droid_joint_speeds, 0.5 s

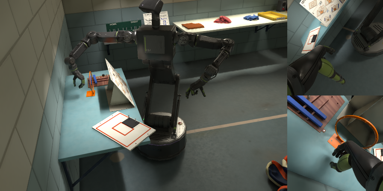R joints 25 90 -48 76 108 -75 -140, 296 -619 799, 25 -33 -91, -43 80 -40, 23, tips 15 28 124, 21 65 125, 4 66 125, -12 67 122, -28 69 109. L joints 6 84 -24 110 109 -61 -70, 324 351 821, -1 9 -100, -15 98 9, 96, tips 16 12 123, 24 -106 124, 6 -106 125, -10 -40 66, -21 -39 59. Torso joints 380. Base. Camera 1843 458 1724, -82 -27 -51, -28 96 -6

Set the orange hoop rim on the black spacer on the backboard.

[-0.01, 0.02, -0.01, 0.01, 0.03, 0.02, -0.02, 0.76, 0.000, 0.000, 0.000, 0.000, 0.000, 0.000, 0.000, 0.000, 0.000, 0.000, 0.000, 0.000, 0.000, 0.000, 0.000, -0.02, 0.03, 0.00, 0.03, 0.02, 0.04, 0.00, 0.00, 0.000, 0.000, 0.000, 0.000, 0.000, 0.000, 0.000, 0.000, 0.000, 0.000, 0.000, 0.000, 0.000, 0.000, 0.000, 0.000, 0.003, 0.001, 0.003]
